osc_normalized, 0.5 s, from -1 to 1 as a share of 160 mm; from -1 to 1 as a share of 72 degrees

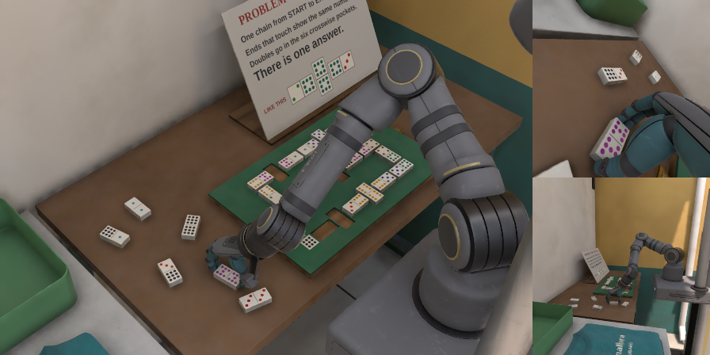R 426 163 14, 0 0 -100, 98 18 0, 49, tips 13 8 105, 18 70 105, 4 70 105. Base. Camera -162 646 1017, 51 -50 -70, -70 -71 0

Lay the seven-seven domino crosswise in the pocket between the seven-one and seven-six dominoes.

[0.016, -0.026, 0.118, 0.000, 0.000, 0.000, 0.15, -0.002, 0.006, -0.001, -0.003, -0.011, -0.002, 0.000, -0.021, -0.002, 0.000, 0.000, 0.000]
